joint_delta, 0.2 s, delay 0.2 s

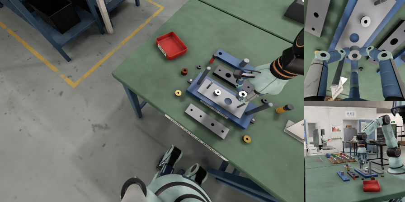R joints -15 3 109 -4 57 17, 387 101 101, 0 -1 -100, 100 1 0, 23, tips 0 -19 145, 18 10 145, -16 9 145. Torso joints 160. Base. Camera 24 245 534, 28 23 -93, 62 -78 0

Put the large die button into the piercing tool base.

R484530545497427521485t500511495i485491492m516492492 B500500500
